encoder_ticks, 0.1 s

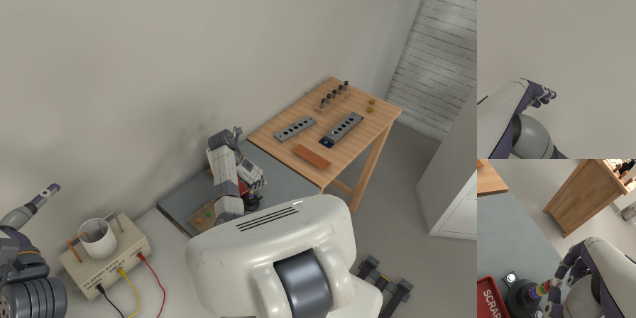R joints 41 6 53 68 -64 -114 108, 407 -556 112, 0 0 -100, -98 -18 0, 4, tips 18 33 105, 19 59 107, 6 43 72, -10 40 63, -21 39 57. L joints 54 22 -33 129 12 -71 119, 556 23 620, 51 -86 -3, -85 -50 -16, 96, tips 15 12 123, 21 -106 124, 4 -106 125, -13 -107 122, -28 -104 102. Torso joints 900. Base. Camera 22 145 1098, 37 -58 -73, -85 -53 0
2517,2121,2646,2820,1322,753,3278,4,18,33,105,19,59,107,6,43,72,-10,40,63,-21,39,57,2667,2300,1673,3518,2189,1240,3397,96,15,12,123,21,-106,124,4,-106,125,-13,-107,122,-28,-104,102,900,0,0,2048

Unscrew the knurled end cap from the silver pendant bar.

2437,2067,2595,2957,1335,857,3026,0,19,38,103,19,53,105,6,43,69,-10,40,60,-20,40,54,2669,2299,1673,3519,2190,1238,3397,96,15,12,123,21,-106,124,4,-106,125,-13,-107,122,-28,-104,102,900,0,0,2048
